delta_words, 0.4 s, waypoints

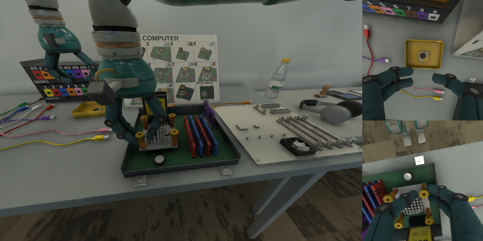R -87 164 204, 0 100 1, -100 0 -1, 20, tips 0 -19 145, 12 18 147, -12 18 146. L -337 110 408, -3 100 9, 98 1 20, 33, tips 0 26 130, 12 -24 131, -12 -25 131. Base. Head -8 33. Camera 235, 0 54 84, 100 0 0

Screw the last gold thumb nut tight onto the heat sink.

R left 1 up 1 away 2 ccw 50 tipright 1 open 1t500500500i500500500m500499500 L right 0 tipaway 0 close 1t500500500i500500500m500500500 B500500500
